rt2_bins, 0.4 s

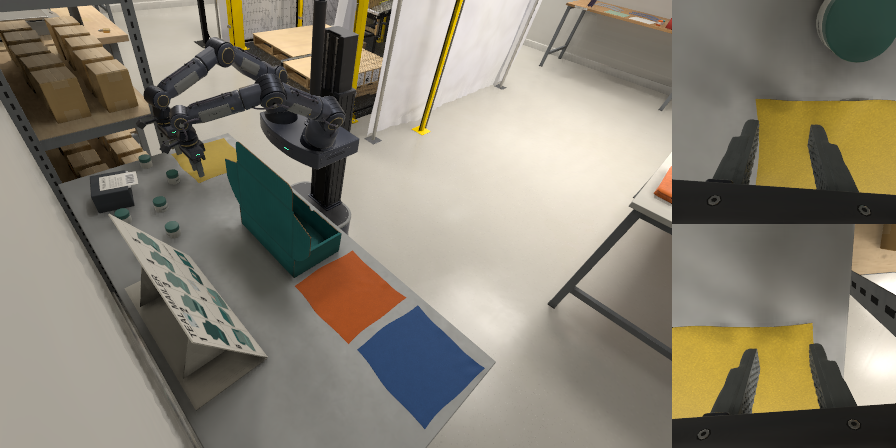R 617 -97 37, -10 0 -100, 0 -100 0, 40. L 615 87 38, -10 0 -100, 0 -100 0, 40. Base. Camera 1037 1215 885, -53 -49 -69, -74 67 10

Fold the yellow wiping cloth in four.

0 130 128 114 127 127 128 162 130 128 114 128 128 128 163 128 128 128
